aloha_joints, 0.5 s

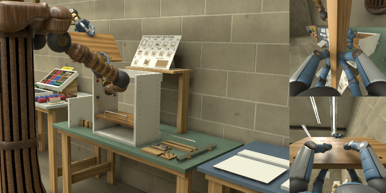R joints 1 60 -98 75 -129 -73 -23, 551 333 609, -9 54 84, 57 72 -40, 60, tips 0 -39 179, 40 0 179, 0 40 179, -40 0 178. L joints 88 85 -56 103 135 -92 -2, 536 435 752, 20 -75 -63, -80 25 -55, 19, tips 0 16 175, 22 -8 178, 9 -23 180, -13 4 174. Torso joints 463. Base. Camera -461 -1981 726, 52 84 -16, 85 -53 2
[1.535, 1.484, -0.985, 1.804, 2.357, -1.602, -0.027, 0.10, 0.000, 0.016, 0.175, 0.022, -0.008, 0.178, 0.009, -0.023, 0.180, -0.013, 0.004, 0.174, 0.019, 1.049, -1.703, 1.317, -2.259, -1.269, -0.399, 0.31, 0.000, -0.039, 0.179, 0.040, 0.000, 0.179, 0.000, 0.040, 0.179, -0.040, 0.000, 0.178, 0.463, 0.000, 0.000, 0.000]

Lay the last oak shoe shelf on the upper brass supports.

[1.536, 1.475, -0.980, 1.801, 2.370, -1.598, -0.026, 0.02, 0.000, -0.001, 0.164, -0.009, 0.006, 0.157, 0.000, -0.006, 0.172, 0.009, -0.006, 0.159, -0.027, 1.090, -1.646, 1.350, -2.212, -1.188, -0.428, 0.31, 0.000, -0.039, 0.179, 0.040, 0.000, 0.179, 0.000, 0.040, 0.179, -0.040, 0.000, 0.178, 0.463, 0.000, 0.000, 0.000]
